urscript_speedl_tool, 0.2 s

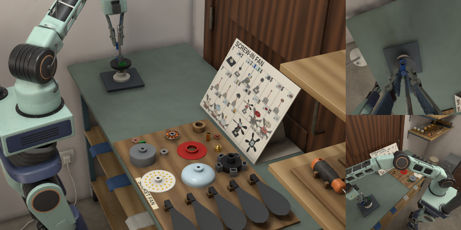R -238 941 2022, 4 99 -10, 94 0 34, 14. Base. Camera 1122, 0 54 84, 100 1 0

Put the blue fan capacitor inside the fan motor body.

speedl(in_tool([0.011, 0.000, 0.096, 0.00, 0.00, 0.00]), a=5)
rq_move(255)
set_base([0.000, 0.000, 0.00])
